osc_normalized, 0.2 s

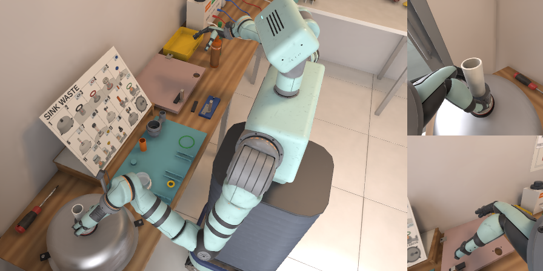R 420 -404 1057, 52 63 -57, 77 -64 0, 81, tips 13 -10 103, 18 89 104, 3 90 105. L 464 421 920, 56 -5 -83, -10 -100 0, 44, tips 13 -12 104, 20 -68 106, 5 -69 105. Base. Camera 30 681 1839, 19 -61 -77, -93 -37 6

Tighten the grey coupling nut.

[0.000, 0.000, 0.000, 0.000, 0.000, 0.000, -1.00, 0.000, 0.000, 0.000, 0.000, 0.000, 0.000, 0.000, 0.000, 0.000, 0.002, 0.005, -0.006, -0.001, -0.001, -0.544, 0.26, 0.000, 0.000, 0.000, 0.000, 0.000, 0.000, 0.000, 0.000, 0.000, 0.000, 0.000, 0.000]
